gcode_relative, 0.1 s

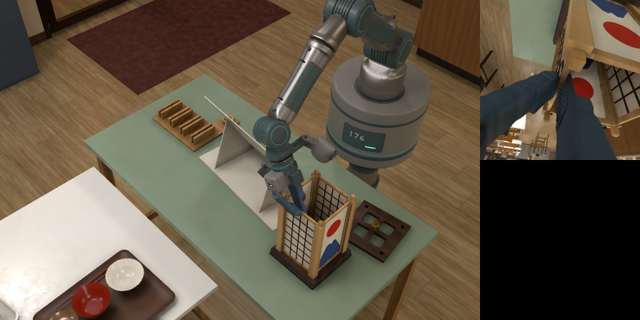R 685 -42 262, 13 43 -89, -94 35 3, 4. Base. Camera 1639 244 1467, -63 -31 -71, -43 90 -1

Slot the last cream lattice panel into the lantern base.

G91 G1 X-0.7 Y0.3 Z-0.5 A0.2 B0.0 C-0.5 S19.9
